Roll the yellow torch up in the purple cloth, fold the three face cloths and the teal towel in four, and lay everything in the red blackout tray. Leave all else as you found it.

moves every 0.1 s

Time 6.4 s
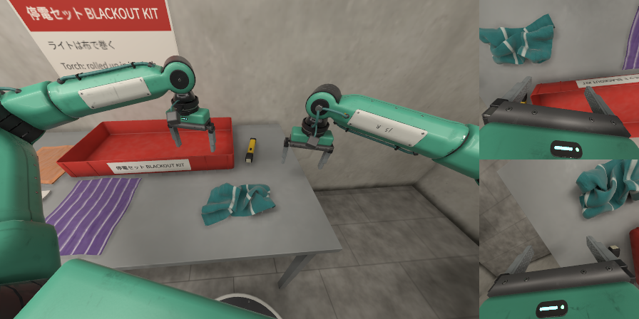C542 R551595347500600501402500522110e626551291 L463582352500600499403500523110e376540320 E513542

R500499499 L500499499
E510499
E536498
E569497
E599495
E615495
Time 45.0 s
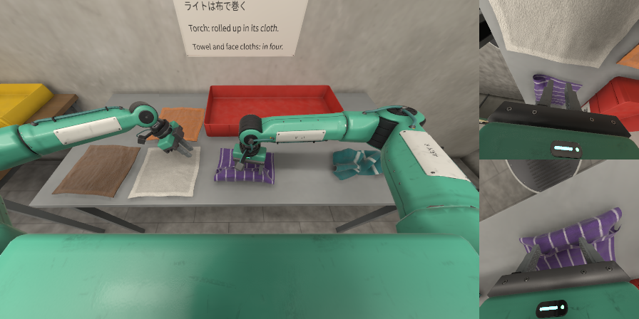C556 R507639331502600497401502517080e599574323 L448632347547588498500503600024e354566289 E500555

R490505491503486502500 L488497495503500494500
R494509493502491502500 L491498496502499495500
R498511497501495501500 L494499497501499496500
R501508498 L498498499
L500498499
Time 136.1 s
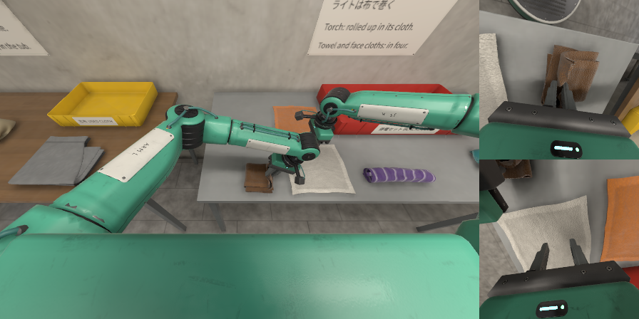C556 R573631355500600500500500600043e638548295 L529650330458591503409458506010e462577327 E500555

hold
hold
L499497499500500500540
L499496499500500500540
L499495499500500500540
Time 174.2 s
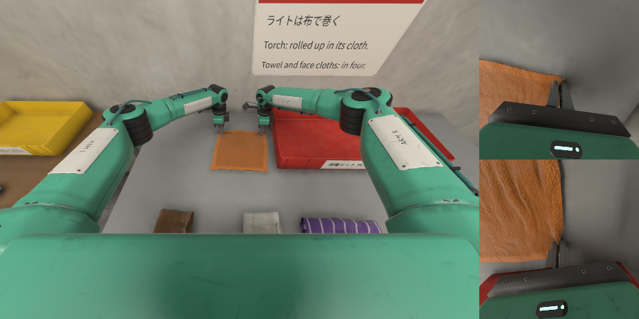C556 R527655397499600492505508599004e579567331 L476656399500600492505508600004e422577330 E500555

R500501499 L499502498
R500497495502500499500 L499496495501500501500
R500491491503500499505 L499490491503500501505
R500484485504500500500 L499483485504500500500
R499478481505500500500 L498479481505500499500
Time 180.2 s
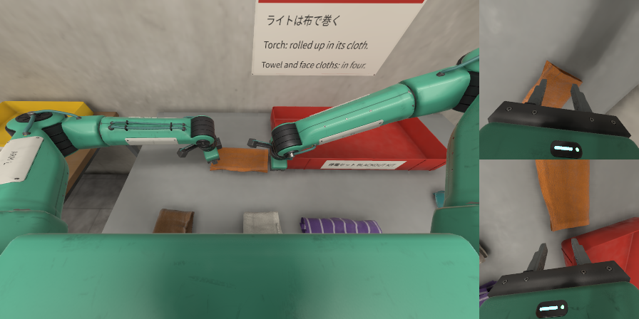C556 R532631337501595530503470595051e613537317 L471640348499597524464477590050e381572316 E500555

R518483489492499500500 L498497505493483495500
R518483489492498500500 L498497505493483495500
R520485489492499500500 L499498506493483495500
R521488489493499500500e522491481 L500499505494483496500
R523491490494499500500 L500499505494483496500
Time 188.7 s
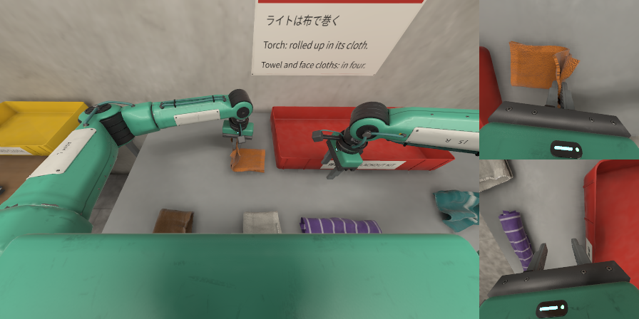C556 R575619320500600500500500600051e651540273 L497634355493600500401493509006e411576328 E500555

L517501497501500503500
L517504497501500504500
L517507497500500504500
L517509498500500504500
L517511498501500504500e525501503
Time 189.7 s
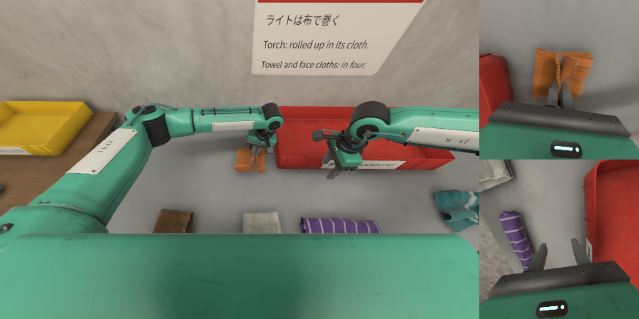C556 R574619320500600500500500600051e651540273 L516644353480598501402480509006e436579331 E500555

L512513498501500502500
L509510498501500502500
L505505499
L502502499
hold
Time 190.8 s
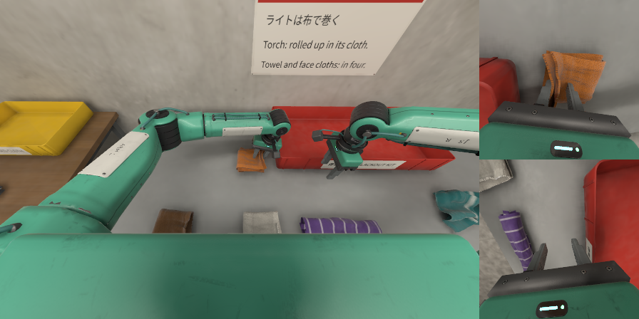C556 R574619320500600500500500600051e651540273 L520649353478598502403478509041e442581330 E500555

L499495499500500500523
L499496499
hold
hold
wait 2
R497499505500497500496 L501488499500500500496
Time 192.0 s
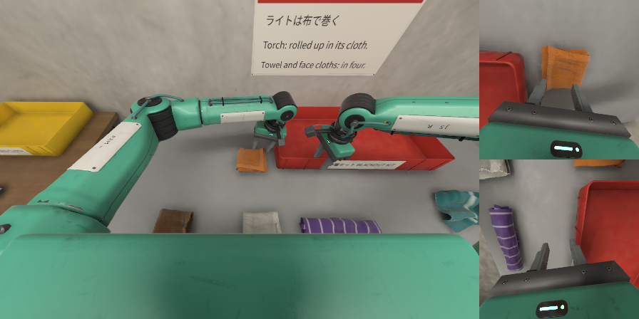C556 R571619328500600500482500598042e645537282 L521633353479598502403479509052e440572332 E500555

R488497524500483500500 L457483507500498496496
R488497524501483500500 L453488508500498496500
R488497524501484500497 L453490508500498496496
R489497524500484500497e484496520 L454490508499498496500e454496493
R489498524500484500500e483496520 L454491508499498496496e456494491
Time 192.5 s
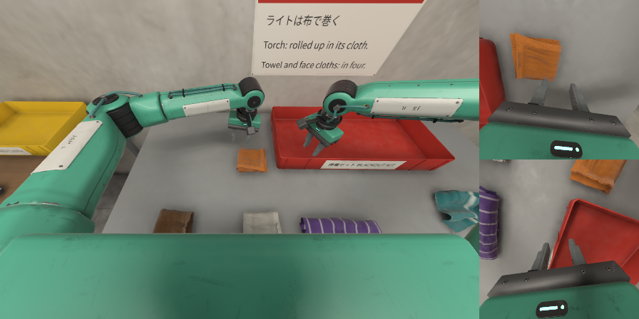C556 R565618342500600500451501587039e638535293 L497624358487599501401487506044e415570330 E500555

R489498525501484500500e484498519 L453491508500498496500
R488497524501484500500e483498519 L454491507500499496500
R488497524500484500500 L454490507500499496500
R489497524500484500500 L453490508500498496500
R489498524501484500500 L454491508499498496500
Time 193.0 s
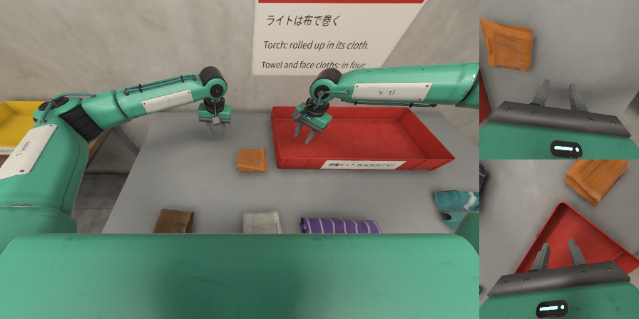C556 R559617356500600500428501569039e630534302 L473620363494600501400494503040e392568322 E500555

R490498523501485500500 L457492507499498496500
R491498520500487500500 L462492506500499496500
R493498515500489500500 L470493505500499497500
R494498510501492500500 L479495503
L489497501
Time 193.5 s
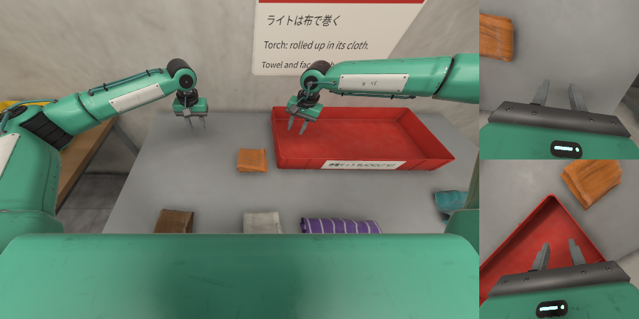C556 R555616365500600500414500551039e624535308 L456617366500600500400500501040e378567314 E500555

R500499501
hold
hold
hold
B499497500
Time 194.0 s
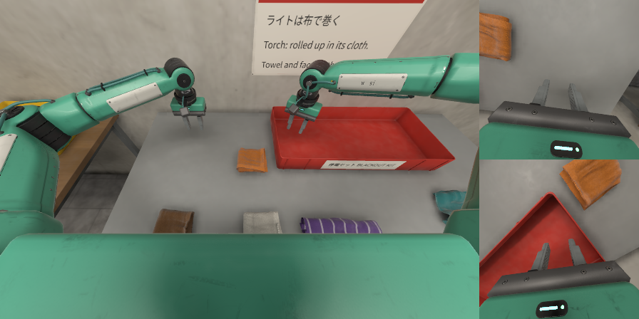C556 R555616366500600501414500551039e624535308 L455616366500600500400500501040e378567314 E500555

B498493500
B497488500
B495482500
B493476500
B492472500
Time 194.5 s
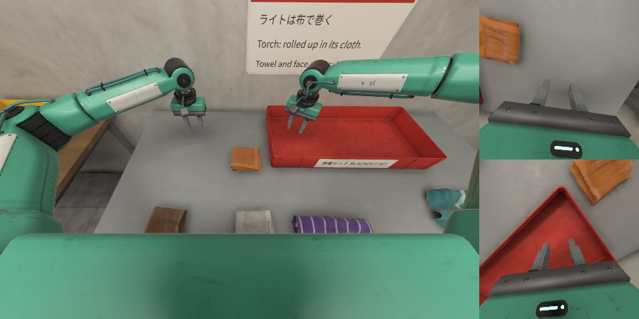C556 R555616366501600501414500551039e623535308 L455616366500600500400500501040e377567314 E500555

B491467499
B490462499
B489458500
B487454500
B486450500
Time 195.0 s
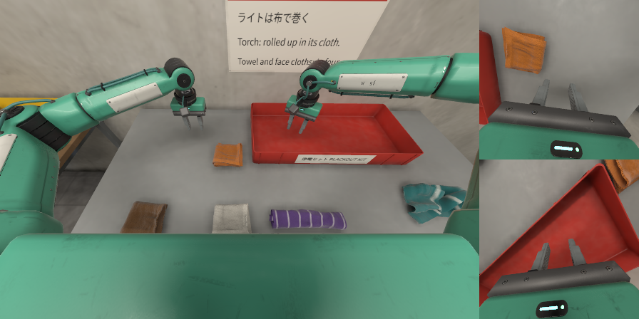C556 R555616366501600501414500551039e622535309 L455616366500600500400500501040e376567314 E500555

B485446500
B484442500
B483439499
B483436499
B482433499
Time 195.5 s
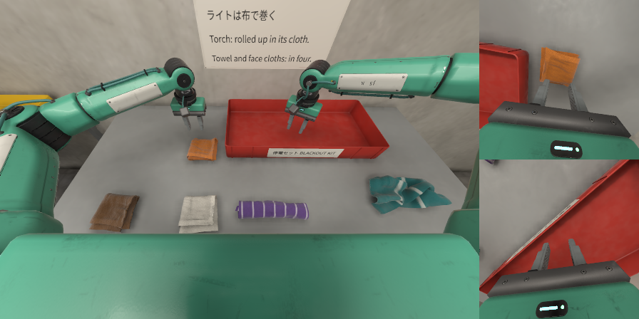C556 R555616366501600501414500551039e624535308 L455616366500600500400500501040e378567314 E500555

B481431500
B480429500
B480428500
B480427499
B480426499
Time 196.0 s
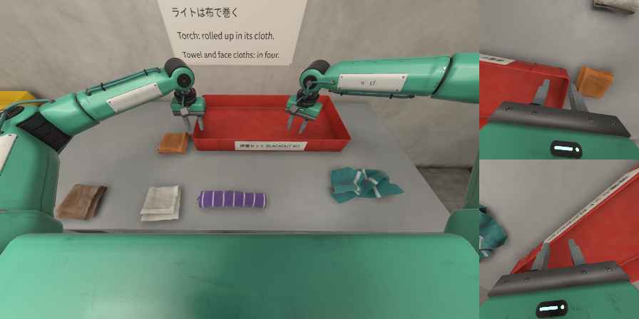C556 R555616366500600501414500551039e620535309 L455616366500600500400500501040e374567315 E500555

B480425499
B480426500
B480426500
B480427500
B480427499
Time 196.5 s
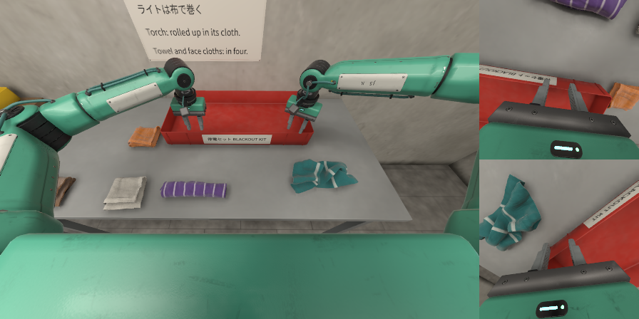C556 R555616366500600501414500551039e620535309 L455616366500600500400500501040e374567315 E500555

B480430499
B481431499
B482434500
B483436500
B483439500
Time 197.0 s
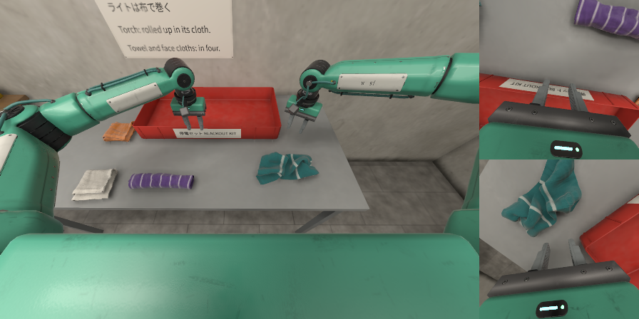C556 R555616366500600501414500551039e620535309 L455616366500600500400500501040e374567315 E500555

B484441499
B485446500
B486450500
B487453500
B488457499
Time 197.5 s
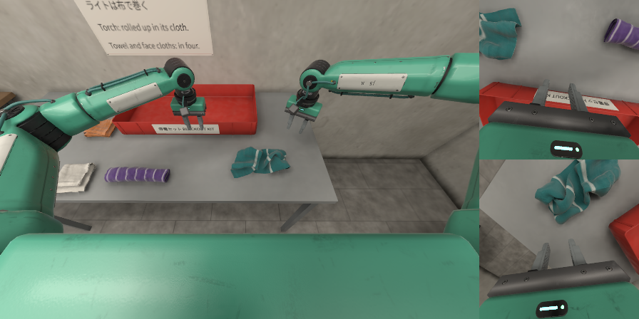C556 R555616366500600501414500551039e621535309 L455616367500600500400500501040e375567315 E500555

B490462500
B491467500
B492471500
B493476499
B495482500
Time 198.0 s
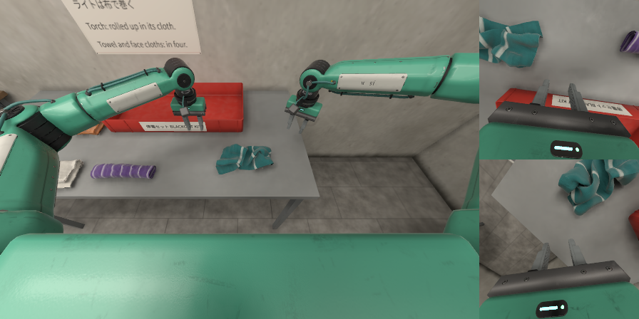C556 R555616366500600501414500551039e622535309 L454616367500600500400500501040e376567314 E500555

B497487500
B498492500
hold
hold
hold
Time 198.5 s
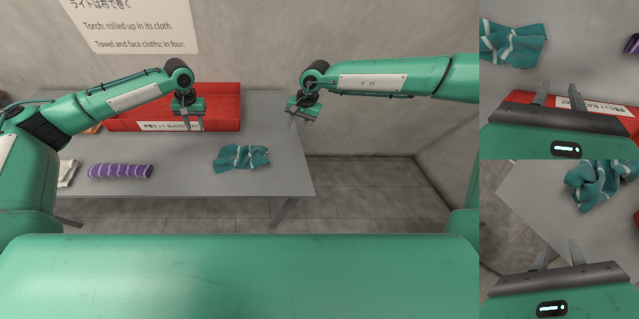C556 R555616366500600501414500551039e624535308 L455616366500600500400500501040e378567314 E500555

hold
hold
R497501497500498500500 L503502496500504500496
R493504495500496500500 L505505492500509500500
R488507493500494500500 L508509488500514500496
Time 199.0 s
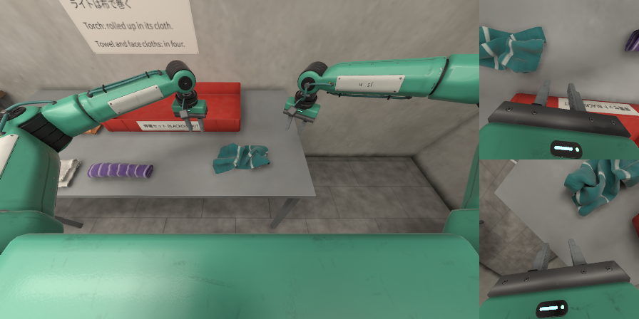C556 R553617365501600501412500548039e623536309 L456618365500600500400500509032e378568314 E500555

R486508492500493500500 L510512486500517500500
R485509491500492500500 L512513485500519500500
R485510491500491500500 L512513485500519500500
R485510490500491500500 L512512485500519500500
R485509490500492500500 L511512484500519500500
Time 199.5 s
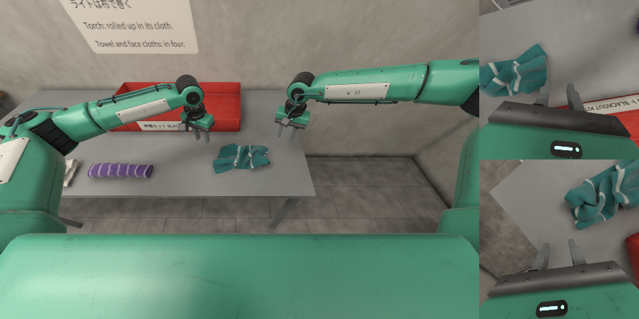C556 R546622361501600500406500535039e620538312 L461624358500600500408500539032e379571314 E500555

R485509491500492501500 L511512484500519500497
R485509491500491501500 L511513485500519500500
R485509491500492500500 L511513485500519500500e505502503
R486509491500492500500 L511512485500518500500e505502503
R486510491500492500500 L511512485500518500500
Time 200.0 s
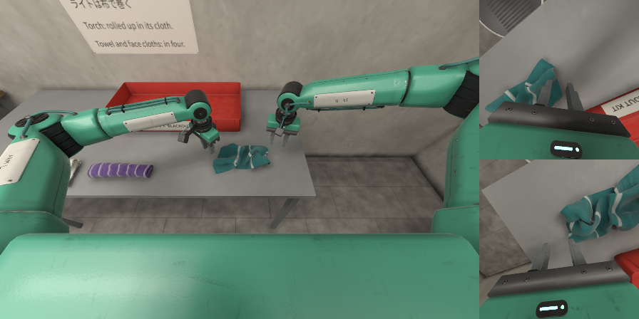C556 R538627357500600500402500521039e615540315 L467631350500600500427500568029e381573315 E500555

R485510491500491500500 L512512485500519500500
R485509491500491500500e488503508 L512512485500519500500
R485509491500492500500e487502508 L511512485500518500500
R487508492500493500500 L510511486500517500500
R487507492500493501500 L509510487500516500500
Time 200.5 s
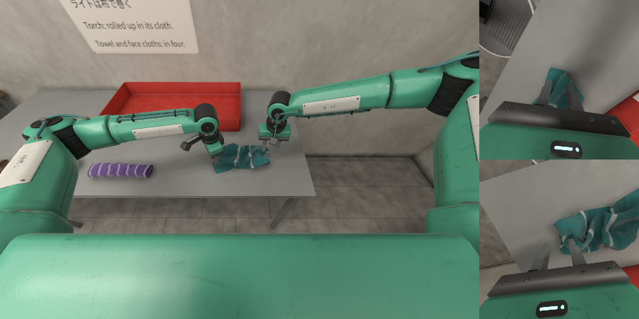C556 R530633353500600500400500505039e610542319 L474638342500600500456500590029e385577316 E500555

R490505494500495501500 L508508490500512500500
R493504495500496500500 L505506493500508500500
L503502496500504500500
L501500498
R500499499
hold
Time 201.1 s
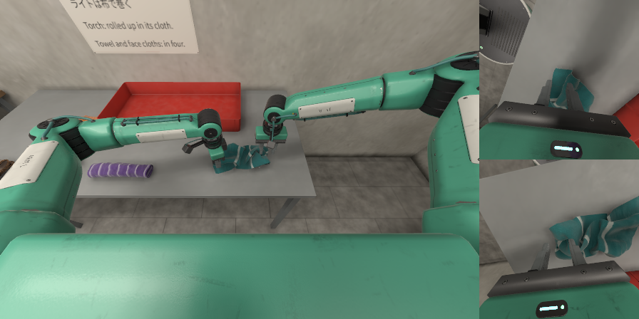C556 R527635351500600500400500500039e608543321 L476641340500600500465500594029e386578317 E500555

R500501499500500500507 L500501499
R501508497 L500508498501502500500
R501517495 L501517498501504500500
R501521494 L502521498501504500500
R501522494 L502521498501504500500
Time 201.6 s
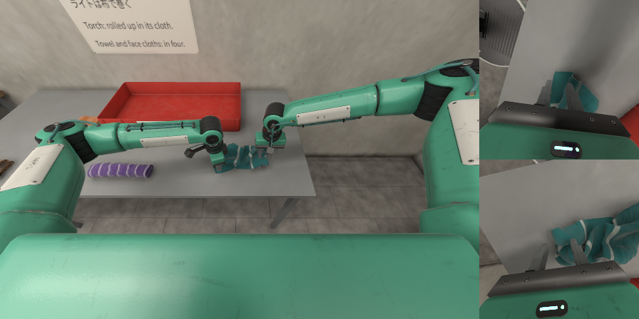C556 R528641350500600500400500500046e607547321 L476647340500600501469499595029e387581316 E500555

R502522494 L502521497501504500500
R502521494 L502520497501504500500
R501514496 L501514498
R500507497 L501508499
R500504499 L500505500
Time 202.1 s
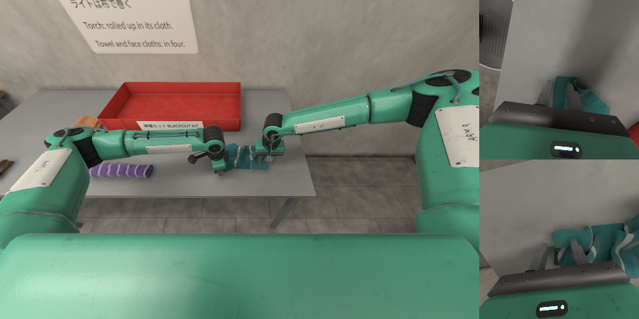C556 R528650348500600500400500500046e607552322 L477656339500600502474498597029e388585316 E500555

R500504499 L500504499
hold
hold
hold
R500502498
R499505497
